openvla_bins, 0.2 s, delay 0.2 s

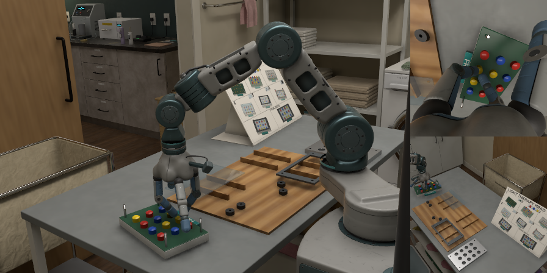R -67 185 1256, 5 95 32, -98 11 -17, 5, tips 0 -12 158, 123 0 138, 0 12 158, -124 0 138. Base. Camera 634, -5 -95 -32

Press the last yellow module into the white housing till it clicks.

128 130 129 128 128 128 0 128 132 125 126 128 130 128 122 123 130 128 130 128 128 128
